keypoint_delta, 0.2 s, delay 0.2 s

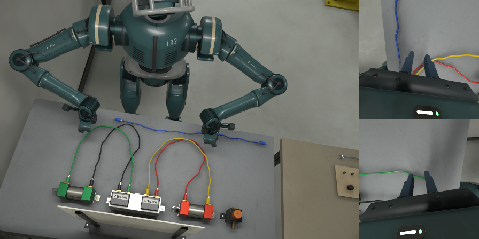R -310 1265 539, -32 95 -2, -7 0 100, 27. L 291 1255 489, 31 94 -11, -31 0 -95, 27. Base. Camera 1343, 9 90 42, 99 -10 0

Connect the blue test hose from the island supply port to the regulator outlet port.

R499512509495501507505501508 L562523524520498518498498522 B500500500
